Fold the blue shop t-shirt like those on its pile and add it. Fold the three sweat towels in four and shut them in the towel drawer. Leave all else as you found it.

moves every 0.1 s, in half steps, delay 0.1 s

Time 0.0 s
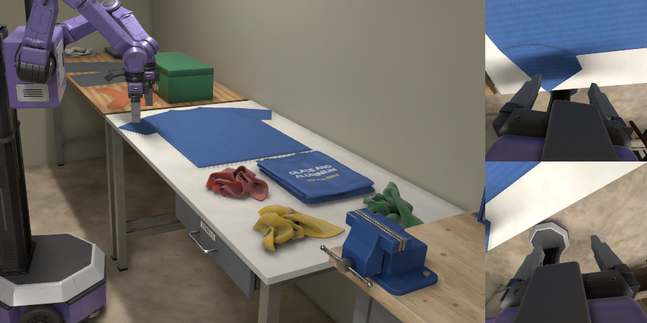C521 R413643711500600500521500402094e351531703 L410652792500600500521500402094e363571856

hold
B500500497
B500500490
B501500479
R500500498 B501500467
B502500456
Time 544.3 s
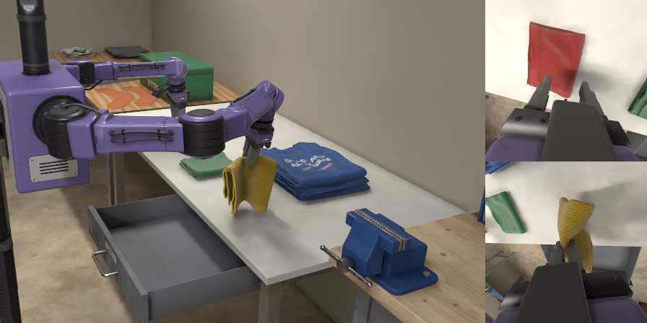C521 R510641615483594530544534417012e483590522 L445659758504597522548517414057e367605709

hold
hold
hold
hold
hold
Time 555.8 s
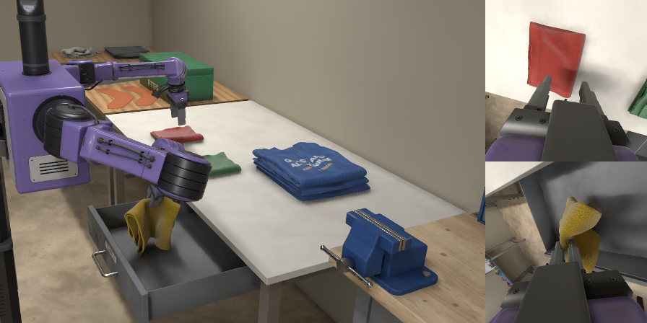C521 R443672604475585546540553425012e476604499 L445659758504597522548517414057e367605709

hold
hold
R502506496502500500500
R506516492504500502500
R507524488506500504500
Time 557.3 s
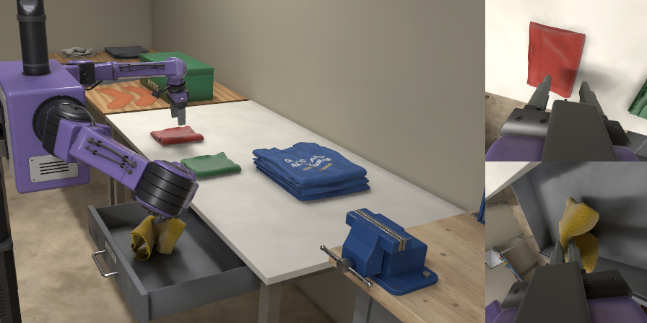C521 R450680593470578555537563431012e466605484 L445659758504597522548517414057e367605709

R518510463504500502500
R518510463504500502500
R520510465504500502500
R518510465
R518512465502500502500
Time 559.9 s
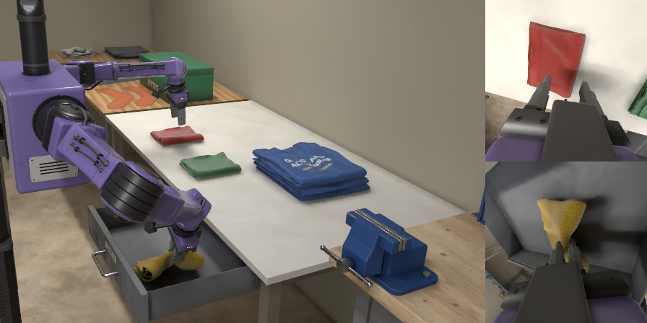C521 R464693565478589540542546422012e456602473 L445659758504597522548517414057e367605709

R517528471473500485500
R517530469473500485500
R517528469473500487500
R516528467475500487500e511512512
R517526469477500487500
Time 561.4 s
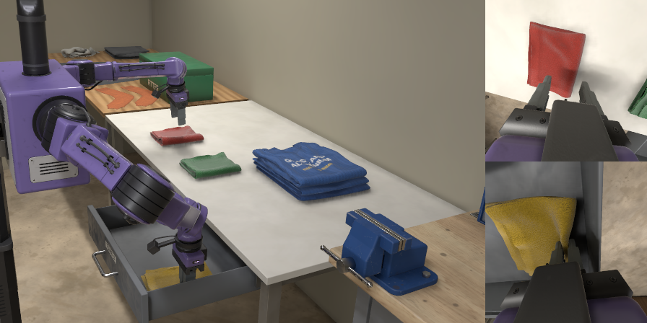C521 R474706548498600505547506412012e459605476 L445659758504597522548517414057e367605709

hold
hold
R502504492496492498500
R501506488496486498519
R498502494496484498500
R492494508498488498525
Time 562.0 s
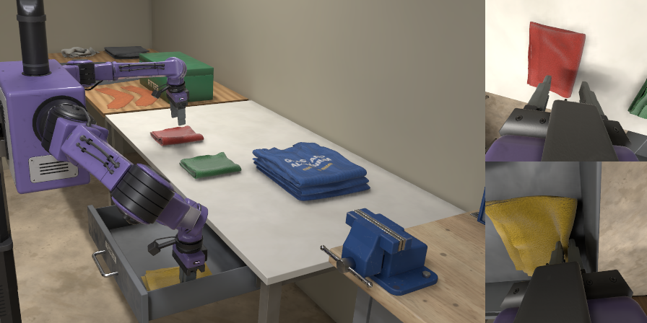C521 R474707546498600504551504414030e459605476 L445659758504597522548517414057e367605709

R489480519
R491470518
R493466512500498500500
R496462508
R498460504502500502500
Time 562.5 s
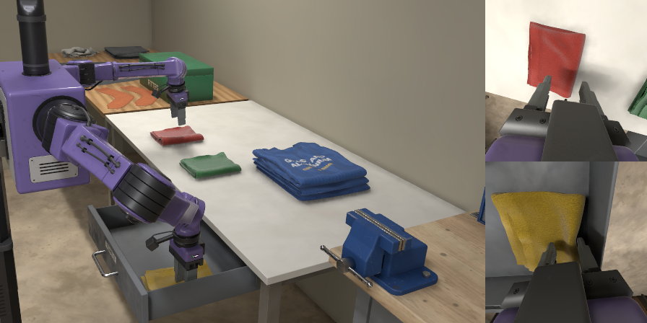C521 R472702549499600503555503417043e459604476 L445659758504597522548517414057e367605709

R498456504
R498456504
R498458504502500500500
R498458504
R498458504502500500500
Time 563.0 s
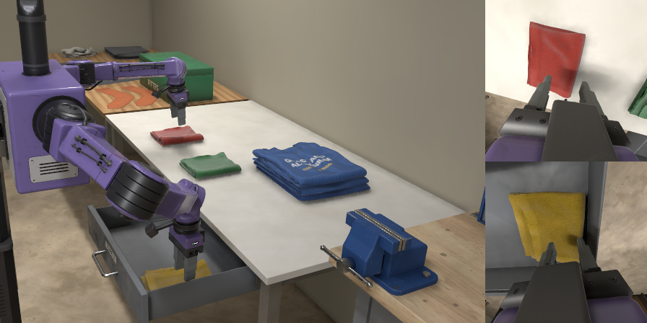C521 R472693550498600504555505417043e456601473 L445659758504597522548517414057e367605709

R500458506504500500500
R500460506
R500460508504500498500
R500458508
R498458510504500498500
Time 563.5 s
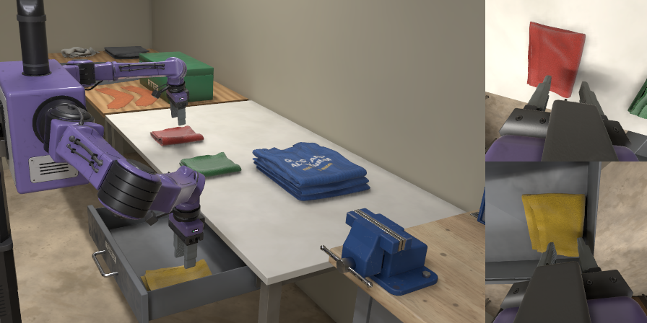C521 R472685551499600507555506417043e453600471 L445659758504597522548517414057e367605709

R500458510
R498460510504500498500
R500460510
R500466508
R500474506502500500500
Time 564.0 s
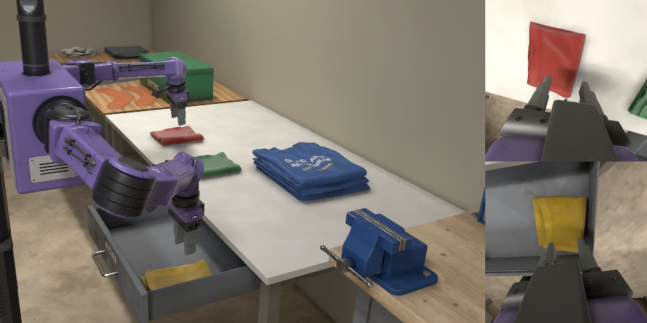C521 R472676553501600509555507417043e452598470 L445659758504597522548517414057e367605709

R500486504
hold
hold
hold
R505496486500496498497 L502508500500500502500
R511494471500490496494 L504516498500500504500
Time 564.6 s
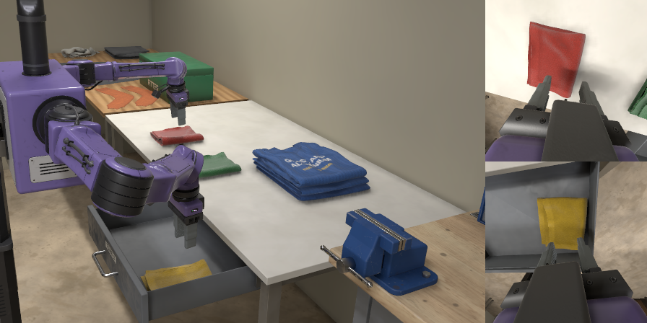C521 R472673554500600510555508417043e451598469 L445659758504597522548517414057e368605709

R516490451500484496500 L508526498502498508500
R519490439500480494496e442490467 L510532496502498510497
R519490431498478494500e434488467 L510536498503498512500
R519492429498476494496e432486467 L510536498502498510500
R519492429498476494500 L506536500504498510500
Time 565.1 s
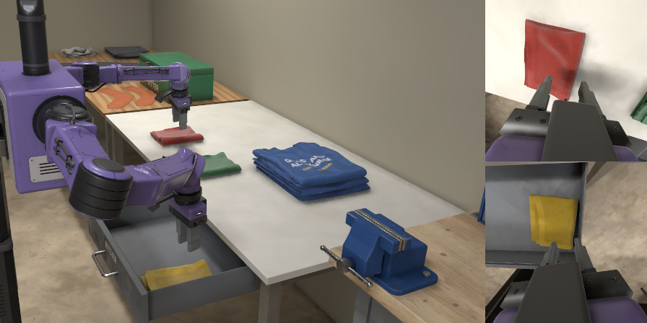C521 R475671543503600509565505424029e439596463 L447665758498597523548521415054e374607707

R519494429498476492495 L504532500504498510500
R517496427498474492500 L502530500
R515500427498470492496 L502528500
R513502427496468492500 L500528500500500502500
R511504427496466492496 L500528500
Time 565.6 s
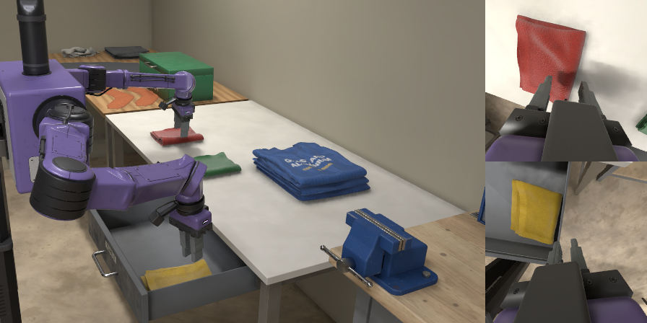C521 R479671528506599509579500438020e425595458 L447672758493597525547525416054e378609705

R508506426494466492500 L500526500
R508506426496466492495 L500526500
R506508426496466492500 L500522502
R505510428496466492500 L500522502
R503510438496472492500 L500516502
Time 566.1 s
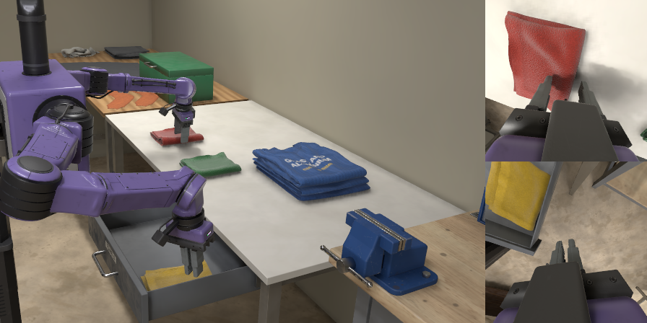C521 R481672513510599508591494459011e412595457 L447677758492597525547525416054e380611704

R502508454496478494500 L500512500
R501504472
R499502488498494498503
R500500496
R500500500500500500496
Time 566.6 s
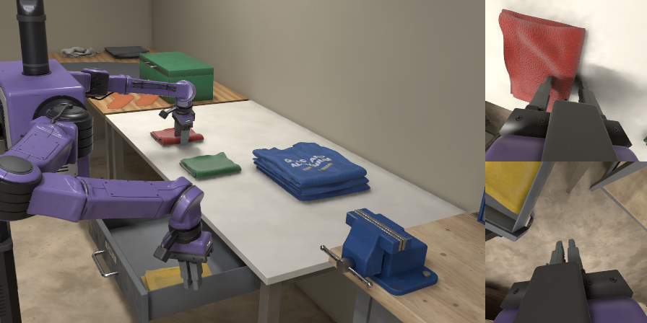C521 R481673505512599507595490471014e407595457 L447679758492597525547525416054e380611704

R500500500500500500500
hold
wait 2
L500504502
L500510502
L498514502
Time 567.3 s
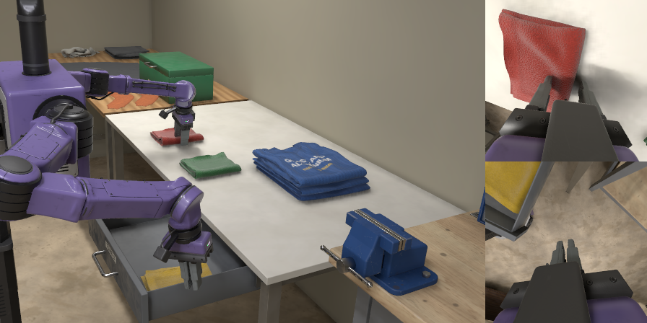C521 R481673505512599507595490471009e407595457 L447680758492597525547525416054e380611704

L500512502
L498510502
L498510502
hold
hold
hold
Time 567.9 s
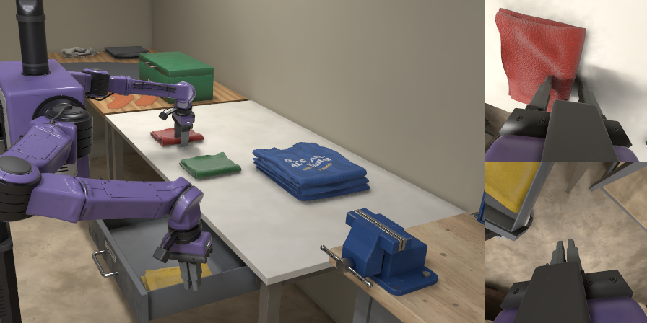C521 R481673505512599507595490471009e407595457 L447681758493597524547525416054e381612703

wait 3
L500508502
hold
L498508502502500502494
L498508504
L496508506502500500492
L496506508500500500500
L496506508500500500494
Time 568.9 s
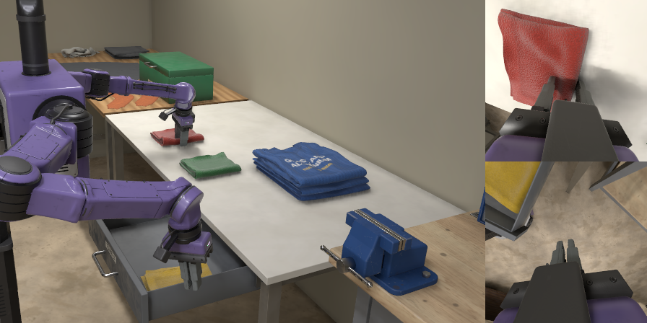C521 R481673505512599507595490471009e407595457 L447681758492597525547526416043e380612703

L494506510
L496504508500500500494
L496504508
L496506506500500500495
L496506506
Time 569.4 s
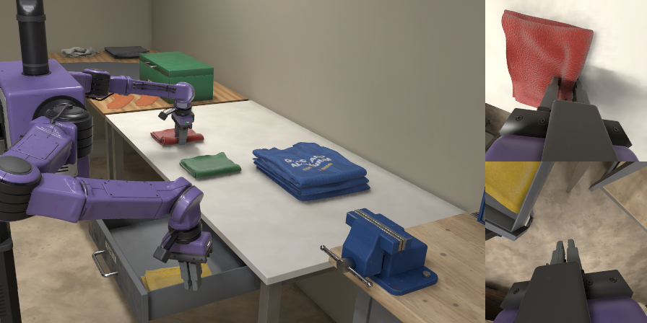C521 R481673505512599507595490471009e407595457 L446681760492596525547526416027e381612703

L496506506500500500494
L496506508
L496508508498500500492
L494506508
L494506508500500500490
